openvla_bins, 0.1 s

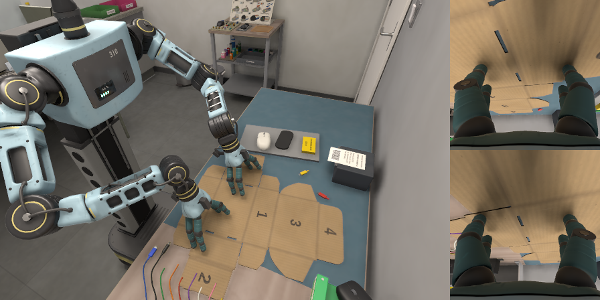R -42 228 712, 40 80 44, 51 -60 62, 112, tips 20 -66 131, 19 66 131, -19 66 131, -19 -66 131. L 76 100 843, 39 80 45, 51 -60 62, 112, tips 19 64 132, 19 -65 131, -19 -66 131, -19 66 131. Base. Camera 1467, -6 -74 -67

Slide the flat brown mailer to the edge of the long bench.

126 127 130 127 132 132 255 127 128 127 128 128 128 128 128 128 128 128 128 129 129 127 128 131 131 251 128 128 128 128 128 128 128 128 128 128 128 128 128 128 128
